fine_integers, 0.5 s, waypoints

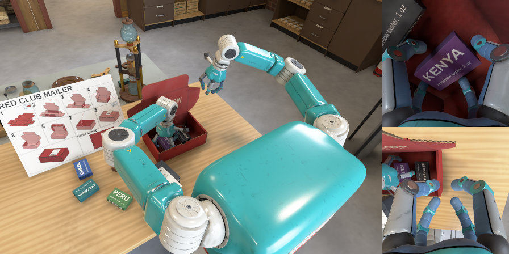R 510 -148 245, 22 10 -97, -72 -66 -23, 27, tips 0 -20 123, 20 0 123, 0 20 123, -20 0 123. L 506 61 19, 0 1 -100, -100 3 0, 89, tips 0 54 123, 43 0 123, 0 -48 123, -41 0 123. Base. Camera -119 420 861, 55 -43 -71, -55 -83 8
50963,-14824,24466,-26964,11971,-2392,2725,0,-2029,12283,2034,0,12305,0,2035,12288,-2038,0,12313,50609,6132,1946,-21864,22472,45,8866,0,5357,12302,4275,0,12298,0,-4848,12334,-4065,0,12269,0,0,0

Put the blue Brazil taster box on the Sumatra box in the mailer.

50973,-14784,24432,-26995,11934,-2380,2777,0,-2048,12281,2053,0,12310,0,2071,12301,-2075,0,12326,50638,6216,8824,-21865,22470,45,9055,0,5311,12314,5335,0,12326,0,-5225,12319,-5307,0,12310,-1,0,1
